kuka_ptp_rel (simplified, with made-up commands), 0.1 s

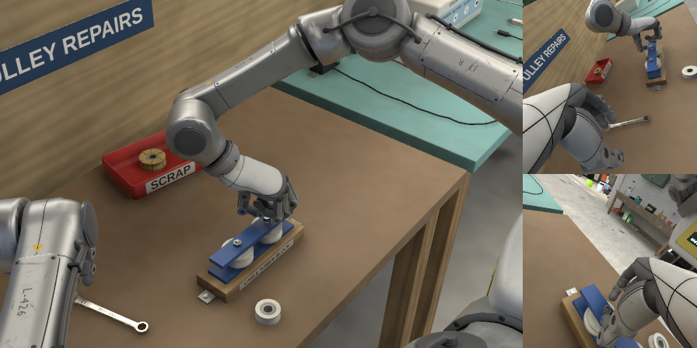R joints 107 23 -120 66 -44 99 18, 562 -60 82, 2 -13 -99, -87 -49 5, 13, tips 16 30 122, 18 71 123, 7 47 80, -11 44 72. L joints 66 87 -56 116 107 -55 -12, 594 319 178, 0 0 -100, -57 82 0, 43, tips 14 -21 134, 26 -80 135, 7 -81 135, -11 -43 71. Torso joints 669. Base. Camera 12 628 861, 50 -61 -61, -77 -64 1

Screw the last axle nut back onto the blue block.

R: PTP_REL {A1 1.79, A2 -0.08, A3 0.63, A4 4.19, A5 -6.10, A6 -1.97, A7 -6.30}
R: GRIP(12.3)
L: PTP_REL {A1 0.03, A2 -0.05, A3 -0.01, A4 -0.02, A5 -0.04, A6 -0.03, A7 0.04}
L: GRIP(43.3)
